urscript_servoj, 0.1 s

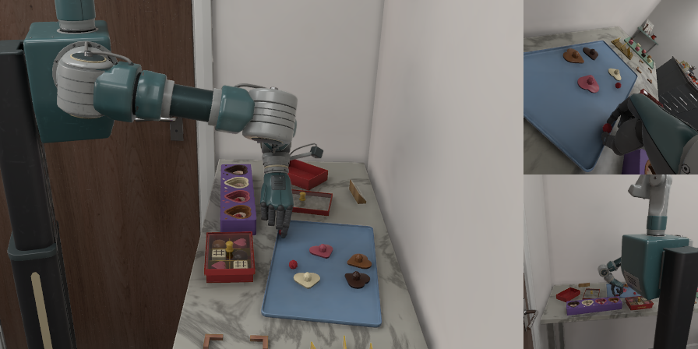R joints 81 15 -116 85 -99 99 -3, 477 -82 21, -1 -1 -100, -22 -98 1, 7, tips 15 31 124, 16 62 125, 6 43 73, -10 40 65, -22 40 58. Torso joints 811. Base. Camera 97 -1210 716, 25 87 -42, 96 -27 1
servoj([1.4150, 0.2674, -2.0206, 1.4918, -1.7316, 1.7269, -0.0500])
rq_move(238)
set_thumb([0.015, 0.031, 0.124])
set_index([0.016, 0.062, 0.125])
set_middle([0.006, 0.043, 0.073])
set_ring([-0.010, 0.040, 0.065])
set_little([-0.022, 0.040, 0.058])
set_torso([0.811])
set_base([0.000, 0.000, 0.0000])

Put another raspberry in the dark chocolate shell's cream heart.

servoj([1.4240, 0.2717, -2.0161, 1.5016, -1.7260, 1.7344, -0.0489])
rq_move(255)
set_thumb([0.015, 0.032, 0.124])
set_index([0.016, 0.062, 0.124])
set_middle([0.006, 0.043, 0.074])
set_ring([-0.010, 0.040, 0.066])
set_little([-0.021, 0.039, 0.059])
set_base([0.000, 0.000, 0.0002])
